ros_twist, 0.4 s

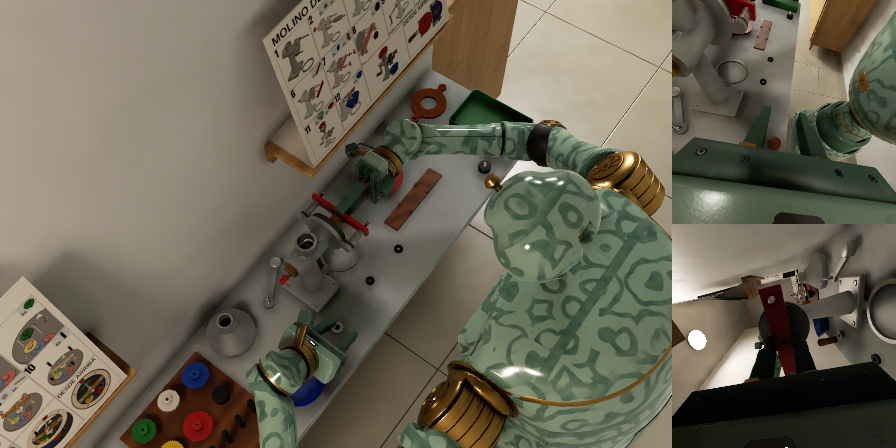R 516 -12 950, 1 100 -1, 0 -1 -100, 23. L 370 182 934, -1 -79 -61, -100 2 0, 37. Base. Camera -13 539 2315, 34 -34 -88, -79 -61 -7

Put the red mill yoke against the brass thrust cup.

right_twist: {linear: {x: 0.000, y: 0.009, z: 0.000}, angular: {x: 0.00, y: 0.00, z: 0.00}}
right_gripper: {position: 0.000}
left_twist: {linear: {x: 0.000, y: 0.000, z: 0.000}, angular: {x: 0.00, y: 0.00, z: 0.00}}
left_gripper: {position: 0.037}
cmd_vel: {linear: {x: 0.000, y: 0.000}, angular: {z: 0.000}}
